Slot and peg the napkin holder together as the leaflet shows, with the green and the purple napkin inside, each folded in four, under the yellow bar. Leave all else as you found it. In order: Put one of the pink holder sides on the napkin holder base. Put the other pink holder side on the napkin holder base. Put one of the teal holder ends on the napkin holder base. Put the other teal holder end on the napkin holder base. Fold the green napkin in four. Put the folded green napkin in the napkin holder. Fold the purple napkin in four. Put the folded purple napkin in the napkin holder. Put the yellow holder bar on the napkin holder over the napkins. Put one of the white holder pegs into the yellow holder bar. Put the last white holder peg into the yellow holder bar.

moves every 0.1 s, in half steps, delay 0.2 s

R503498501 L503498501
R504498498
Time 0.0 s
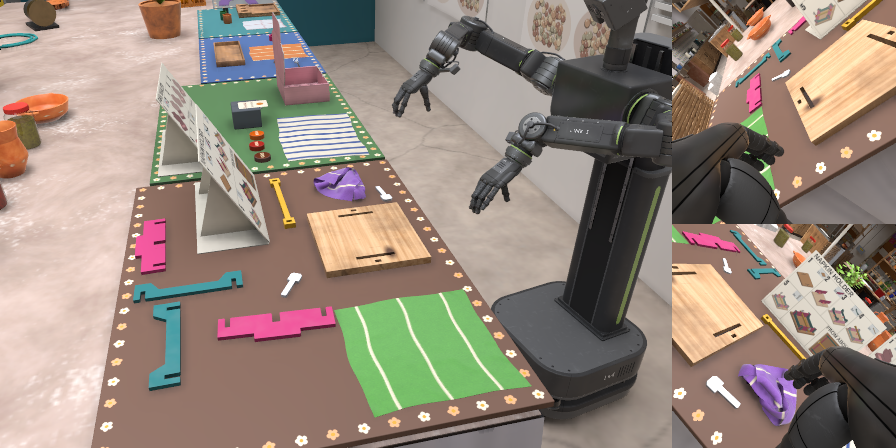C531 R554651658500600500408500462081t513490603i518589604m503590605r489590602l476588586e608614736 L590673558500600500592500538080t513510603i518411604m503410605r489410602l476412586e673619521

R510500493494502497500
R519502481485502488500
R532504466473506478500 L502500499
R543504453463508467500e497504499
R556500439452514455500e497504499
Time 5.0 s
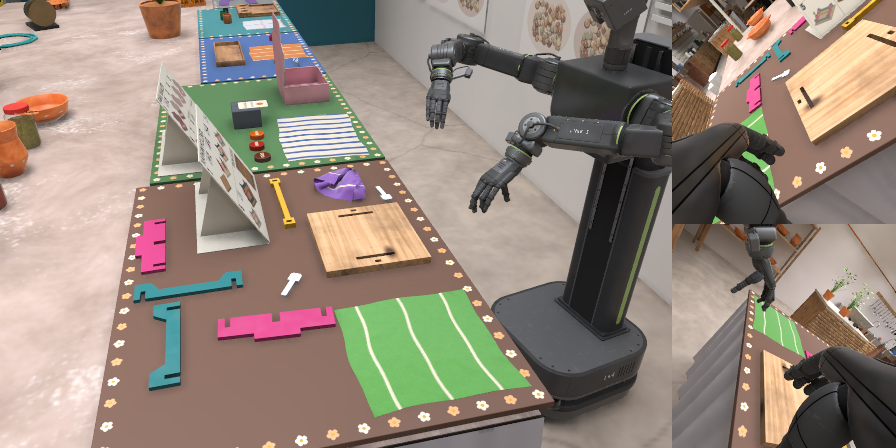C531 R573654644496598483479482404081t513490603i518589604m503590605r489590602l476588586e608628741 L590673558500600500592500538080t513510603i519411604m504410605r489439599l478430591e673619521

Ll501505474
Ll500499492
Lr500500498l501500498
Ll501500498 B500503496
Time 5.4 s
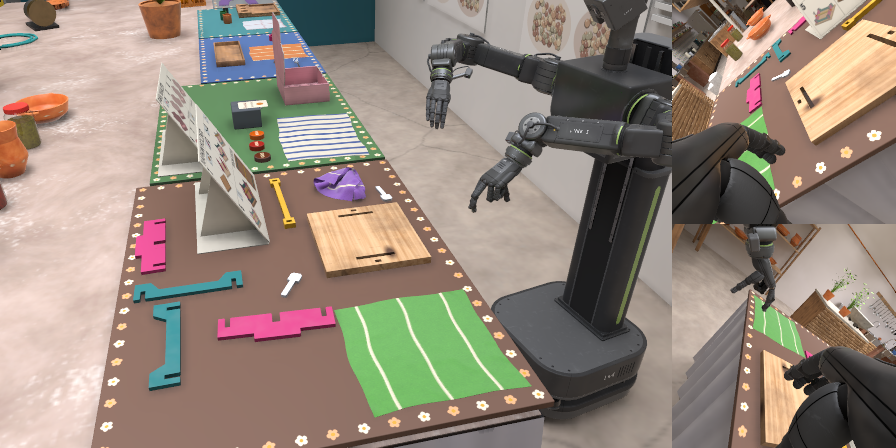C531 R573654644496598483479482404081t513490603i518589604m503590605r489590602l476588586e608628741 L590673558500600500592500538080t513511603i520411604m505410605r491466557l482468553e673619521

B501508489
B502514481
B504521472
B505527464
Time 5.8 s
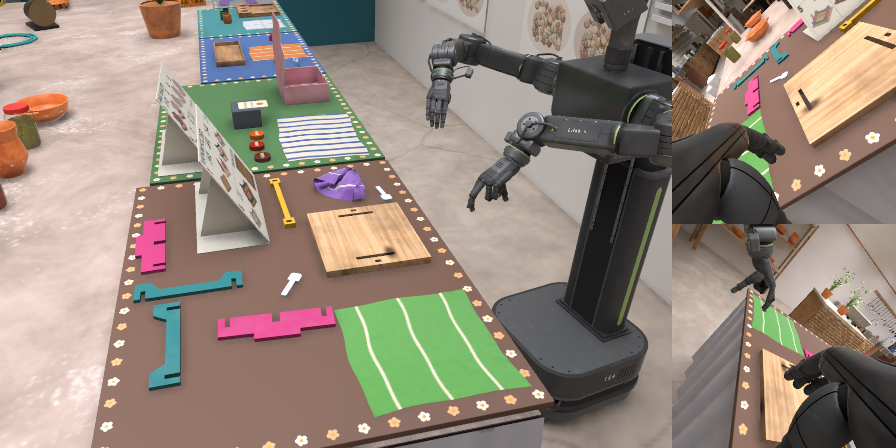C531 R573654645496598483477482404081t513490603i518589604m503590605r489590602l476588586e610628741 L589673559500600500593500536080t513511603i520411604m505410605r491466555l482468551e671619520

B506532456
B506537449
B508543442
B509547436
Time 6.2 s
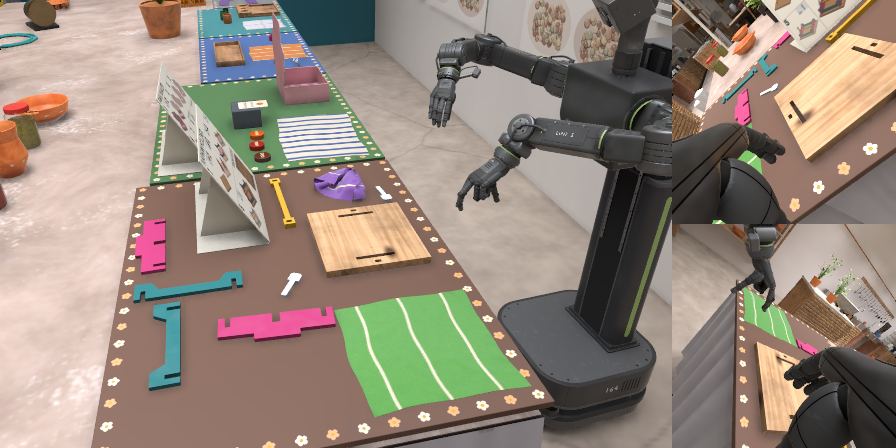C531 R577654647493598484464482408081t513490603i518589604m503590605r489590602l476588586e627628737 L581673560500600500597500523080t513511603i520411604m505410605r491466555l482468551e657619510

B510551431
L501500497 B511554427
B512556423
B512558419
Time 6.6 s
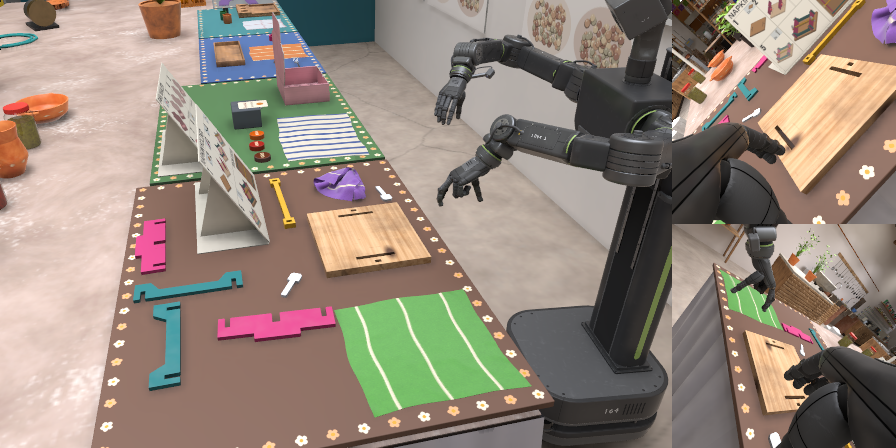C531 R584654650490598485446482418081t513490603i518589604m503590605r489590602l476588586e651628728 L570673563500600500600500503080t513511603i520411604m505410605r491466555l482468551e634619500

B513560417
B513561416
B513561416
B513561417
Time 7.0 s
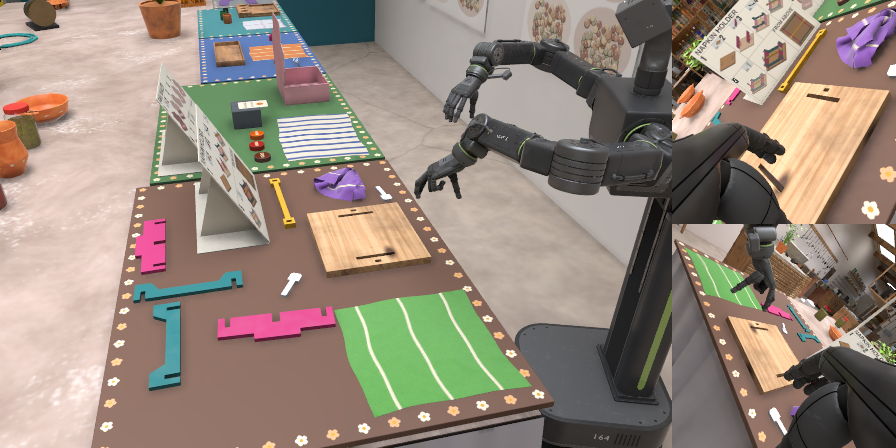C531 R591654652487598488430482431081t513490603i518589604m503590605r489590602l476588586e670628717 L559673570500600500598500482080t513511603i520411604m505410605r491466555l482468551e612619495

B512560419
B512558421
B511555424
B511553428
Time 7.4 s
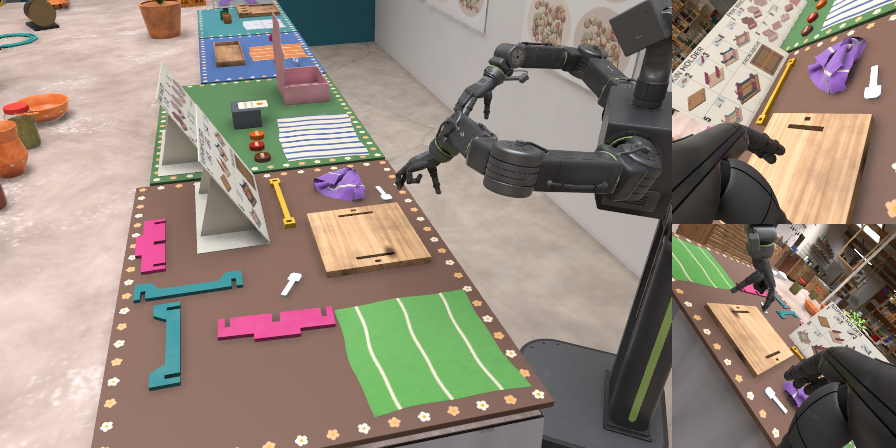C531 R599654652485598491415482450081t513490603i518589604m503590605r489590602l476588586e692628695 L549673580500600500591500459080t513511603i520411604m505410605r491466555l482468551e581619495

B510549433
B509545439
B507540445
B506535452
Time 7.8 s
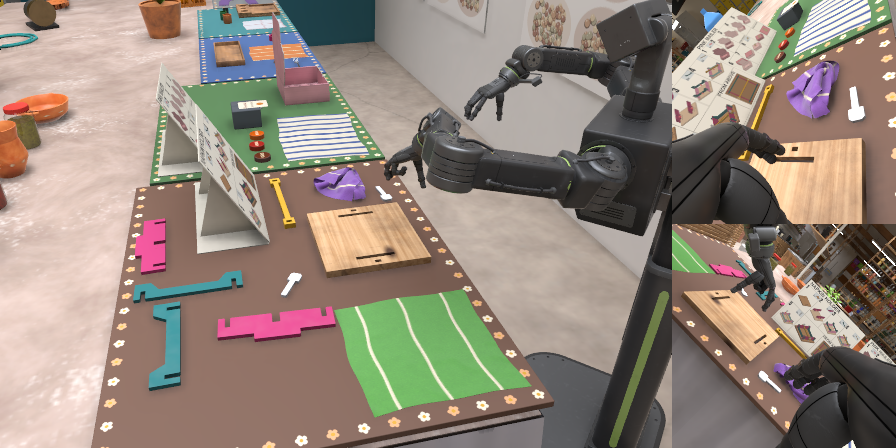C531 R607654650483598495406482471081t513490603i518589604m503590605r489590602l476588586e709628668 L541673592500600500579500439080t513511603i520411604m505410605r491466555l482468551e550619503

B505530460
B504524468
B503518475
B502512484
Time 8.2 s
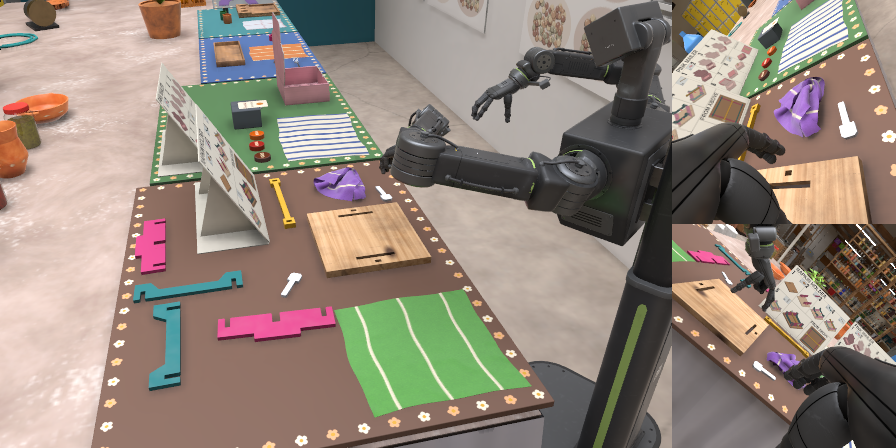C531 R611654648483598497403482483081t513490603i518589604m503590605r489590602l476588586e714628653 L538673599500600500571500429080t513511603i520411604m505410605r491466555l482468551e536619509

B501505492
hold
hold
hold
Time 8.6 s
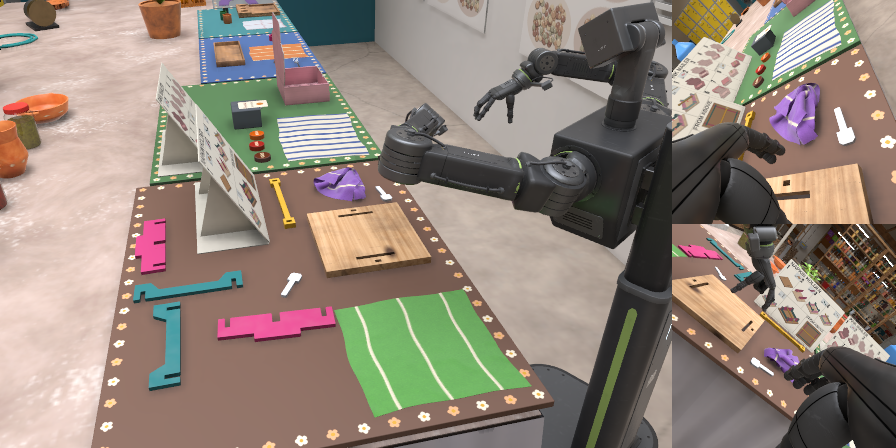C531 R612654648483598498403482486081t513490603i518589604m503590605r489590602l476588586e715628649 L538673601500600500569500427080t513511603i520411604m505410605r491466555l482468551e532619511

hold
hold
L477500482502496504500t500496501i500507501m500504500
L453500466503492505500t500490501i500513501m500510500
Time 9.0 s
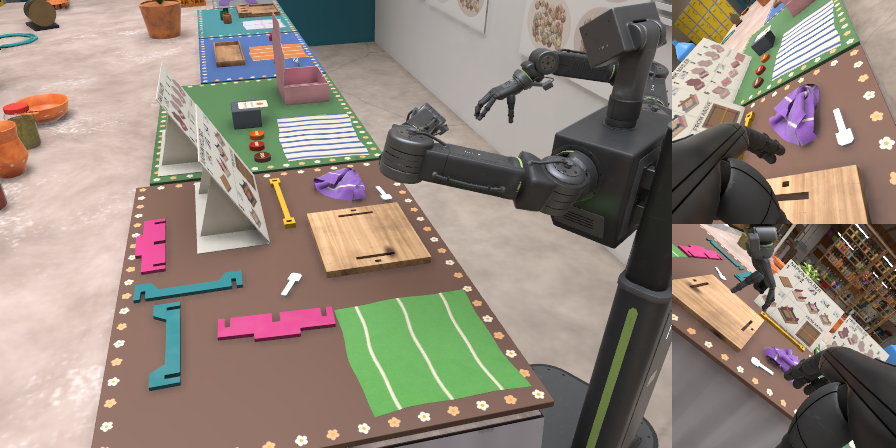C531 R612654648482598498403482486081t513490603i518589604m503590605r489590602l476588586e715628649 L538673601500600500569500427080t513511603i520411604m505410605r491466555l482468551e533619511

L422500446505488509500t500489501i500514501m500512500
L404500433506484511500t500487500i500511500m500512500
L393502425506482512500t500488500i500511500m500512500e504518421
L391502424507482514500t500488500i500511500m500512500e508518424
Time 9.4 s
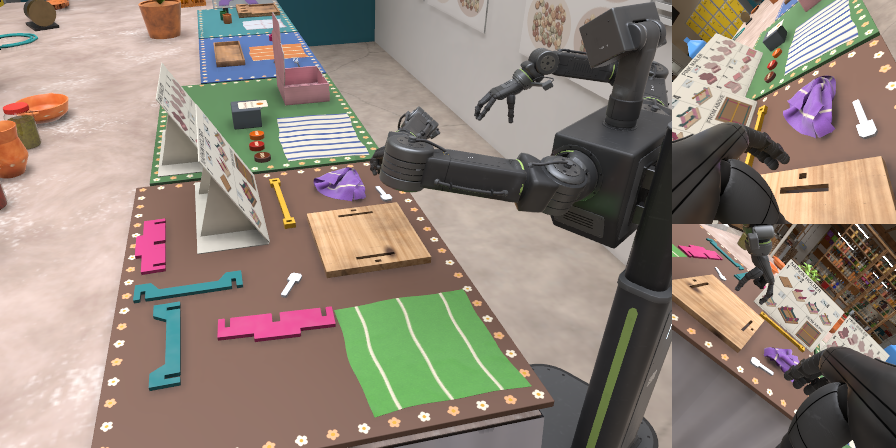C531 R612654648482598497403482486081t513490603i518589604m503590605r489590602l476588586e715628649 L527673594496600502573504432061t513499605i520426606m505423605r491466555l482468551e532622502

L391500426507482514500t500487500i500511500m500512500e510520425
L391500426507482514500t500489500i500505500m500512500e512522435
L391502424507482514500t500492500i500506500m500505500e513522439
L391502424507482514500t500497500m500505500e513520448
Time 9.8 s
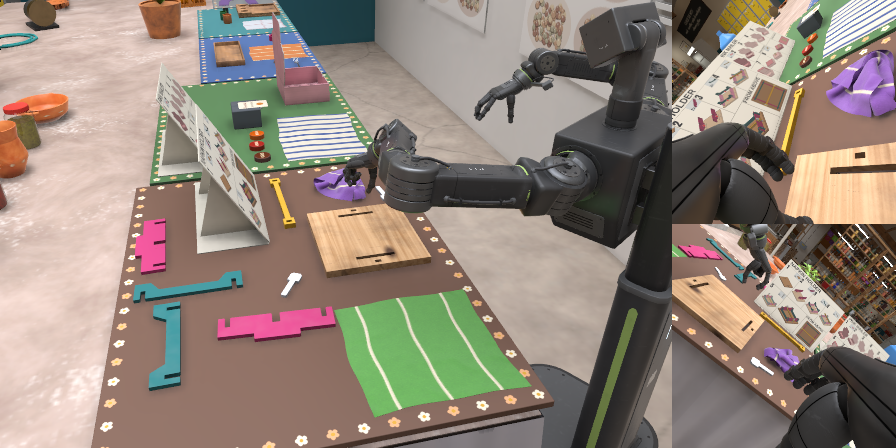C531 R612654648482598498403482486081t513490603i518589604m503590605r489590602l476588586e715628649 L507673581488599506579513440033t513484605i520439606m505438605r491466555l482468551e534625488

L391504424507482514500t500501500i500502500m500501500e513522455
L391506426507480514500t500492498i500505499m500506499r500500499l500499499e511518465
L391512426507480514500t500498500i500501500m500501500r501500500
L392516427506482512500t500494499i500503499m500503499
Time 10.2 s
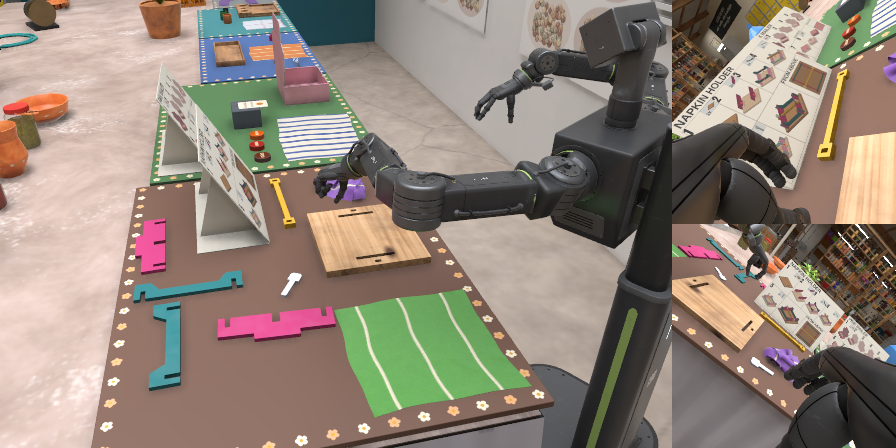C531 R612654648482598498403482486081t513490603i518589604m503590605r489590602l476588586e715628650 L490674570480598508583521449026t513481605i520442606m505442605r491466555l482468551e536628481

L392520427506482512500t500502501i500498500m500498500r500500501
L393524429507482514500
L395530428507482514500
L395534428507482514500
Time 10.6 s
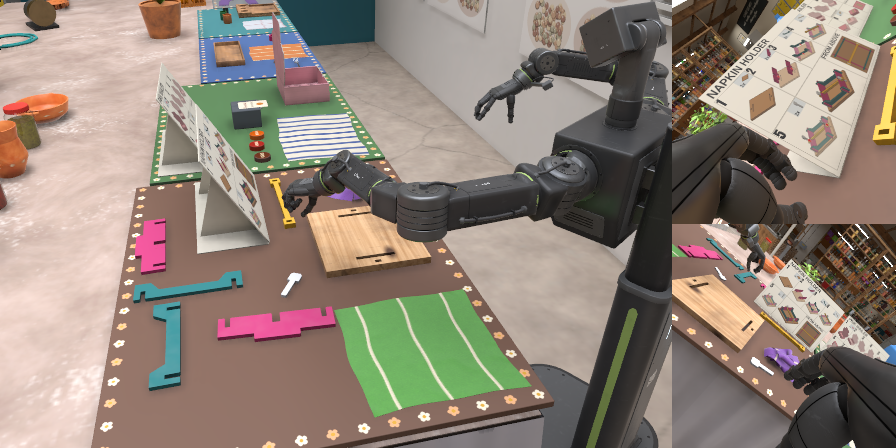C531 R612654648482598498403482486081t513490603i518589604m503590605r489590602l476588586e715628650 L468678556472595510587530461022t513478604i520443605m505443605r492466555l482467550e537632476

L396538430507482514500e492508524
L397540432507482514500e487510532
L400542433507482514500
L407544438506484512500
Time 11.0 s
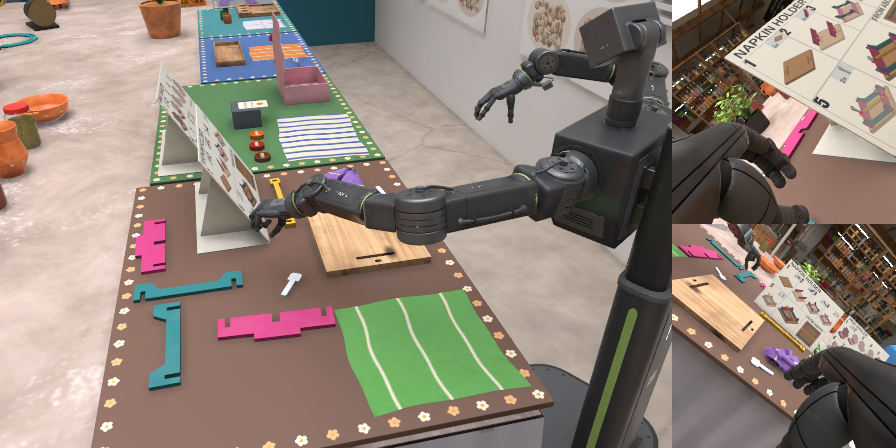C531 R612654648482598498403482486081t513490603i518589604m503590605r489590602l476588586e715628650 L451684545464593510588537470023t513478605i520442605m505442605r492466556l482467550e537634478

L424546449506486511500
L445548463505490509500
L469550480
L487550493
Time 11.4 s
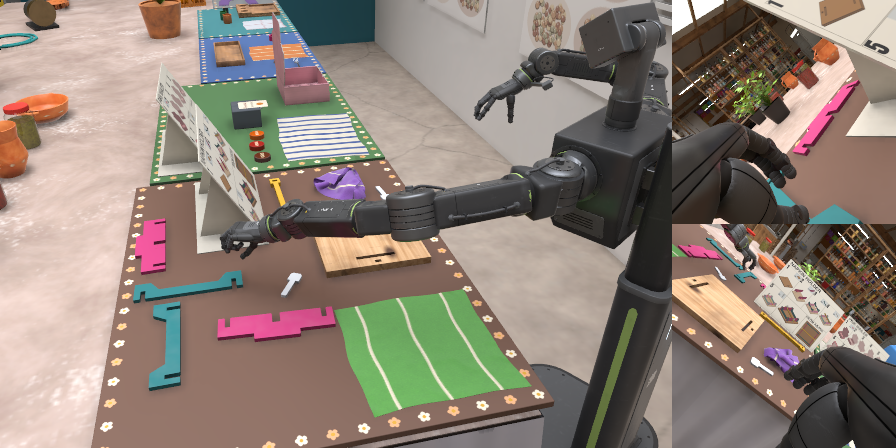C531 R612654648483598498403482486081t513490603i518589604m503590605r489590602l476588586e715628649 L435692534458590510588543479023t513478605i520442605m505442605r492466556l482467550e534637485

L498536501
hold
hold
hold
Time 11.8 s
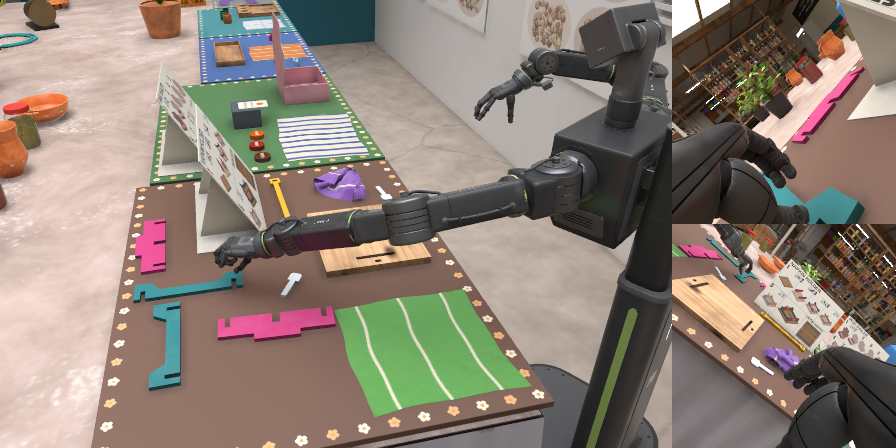C531 R612654648483598498403482486081t513490603i518589604m503590605r489590602l476588586e715628650 L432700533456589510587545481023t513478605i520442605m505442605r492466556l482467550e533644490

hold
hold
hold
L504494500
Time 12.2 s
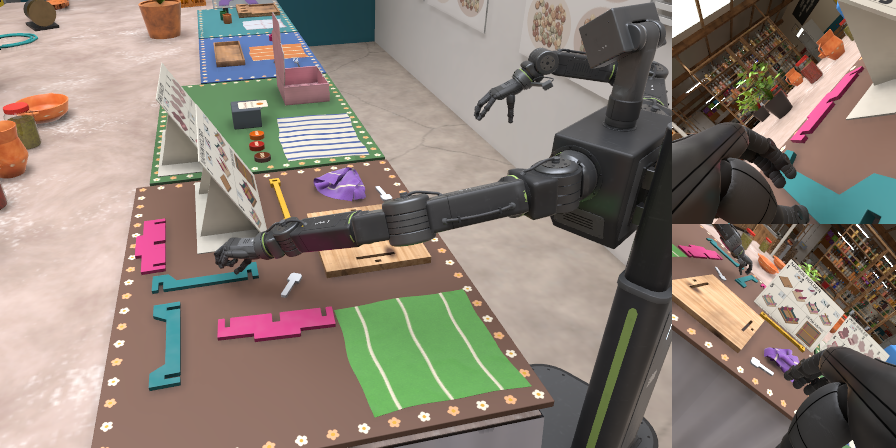C531 R612654648483598498403482486081t513490603i518589604m503590605r489590602l476588586e715628650 L432700533456589510587545481023t513478605i520442605m505442605r492466556l482467550e533644490

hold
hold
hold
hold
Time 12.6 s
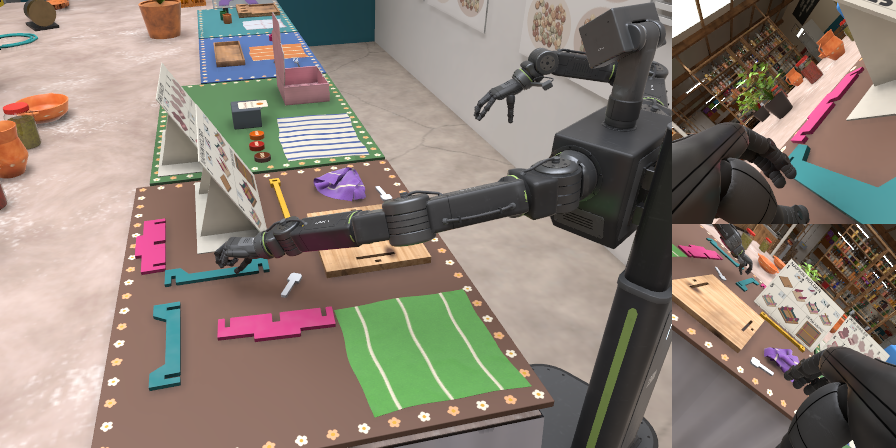C531 R612654648483598498403482486081t513490603i518589604m503590605r489590602l476588586e715628649 L432699533456589510587545481023t513478605i520442605m505442605r492466556l482467550e533643490

L513500511
L522504525
L531506534
L533506537
L533506537
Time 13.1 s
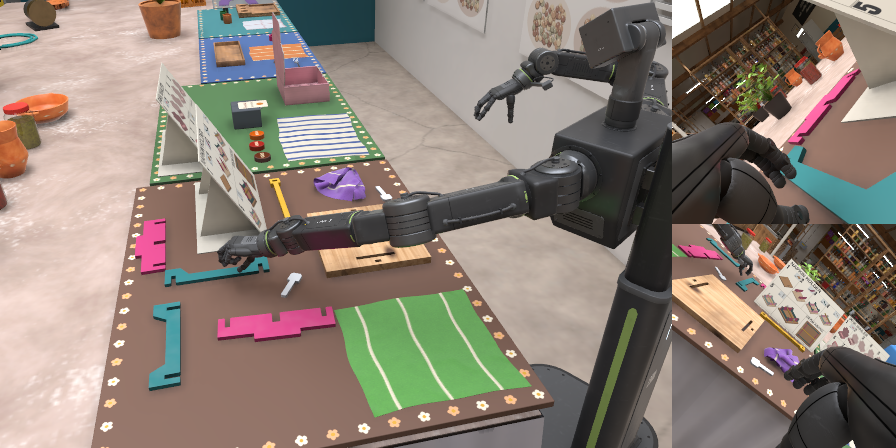C531 R612654648483598498403482486081t513490603i518589604m503590605r489590602l476588586e715628649 L435700536456589510587545481023t513478605i520442605m505442605r492466556l482467550e533644489

L533506537
L533508537e497498508
L532508535
L526510529
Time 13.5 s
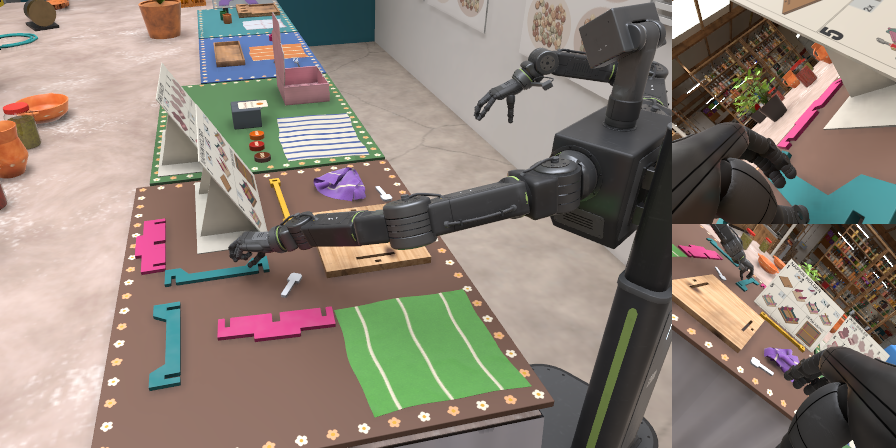C531 R612654648483598498403482486081t513490603i518589604m503590605r489590602l476588586e715628650 L440702543456589510587545481023t513478605i520442605m505442605r492466556l482467550e533644489

L519514519
L512518510
L510518506
L523512513
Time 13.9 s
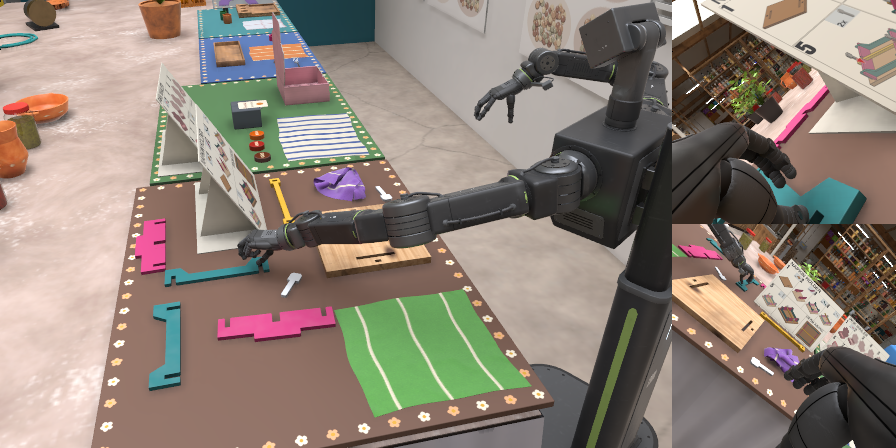C531 R612654648483598498403482486081t513490603i518589604m503590605r489590602l476588586e715628650 L444704547456589510587545481023t513478605i520442605m505442605r492466556l482467550e533644490

L541504526
L561502538t500503500
L568500544
L565500543t501505500
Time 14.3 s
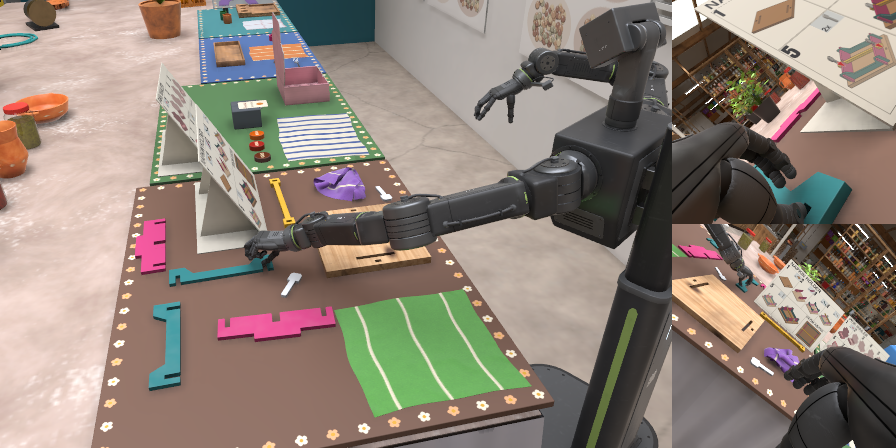C531 R612654648483598498403482486081t513490603i518589604m503590605r489590602l476588586e715628649 L449706551456589510587545481021t512476604i520442605m505442605r492466556l482467550e533645489

L557496536t501508500i500497500m500498500
L539476518499502498500t501514500i500492500m500492500e502484490
L521450498496508497500t501521500i500487500m500487500e506472472
L512426467493518495500t501523499i500484500m500483500e516462440
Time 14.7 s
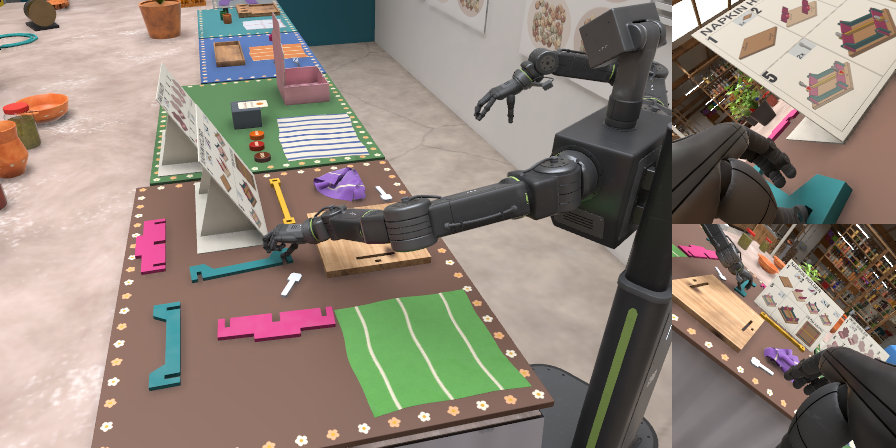C531 R612654648483598498403482486081t513490603i518589604m503590605r489590602l476588586e715628650 L459705557456589510587545481030t513482604i520439605m505440605r492466556l482467550e534645488

L513420442491530491500t500517500i500482500m500482500e526460416
L515434425490538489500t499513499i500485500m500482500
L516454417489540488500t499508499i500489499m500487500
L516476417489542488500i500493499
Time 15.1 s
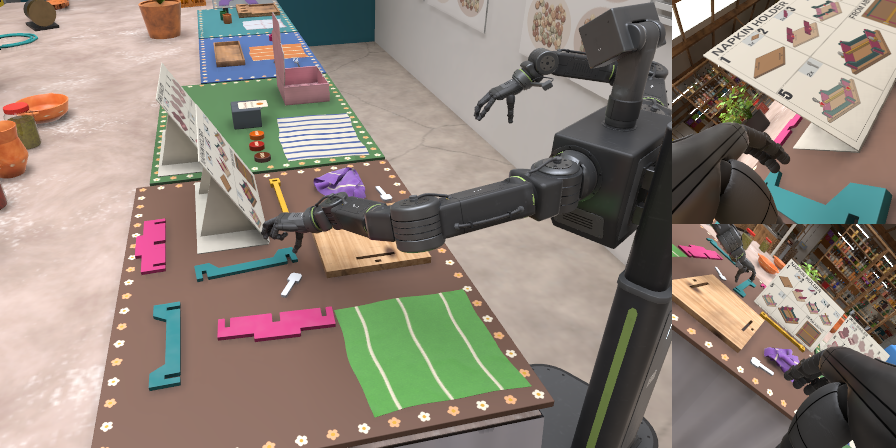C531 R612654648482598498403482486081t513490603i518589604m503590605r489590602l476588586e715628649 L461692549461592511585540466075t513506604i520418606m505418605r492466556l482467550e538638475

L514490418489542488500t500502500
L515500420489542488500
L514502418487542489500
L514504418487542489500
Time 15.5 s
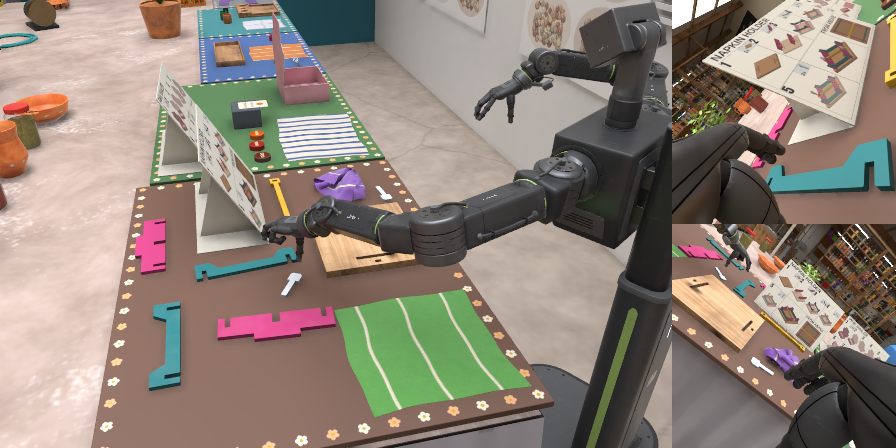C531 R612654648483598498403482486081t513490603i518589604m503590605r489590602l476588586e715628650 L464690535472595513577530443080t513511603i520411604m505411605r492466556l482467550e544637463

L515502420489542488500
L515502420489542488500
L515502420489542488500
L516504422489542488500
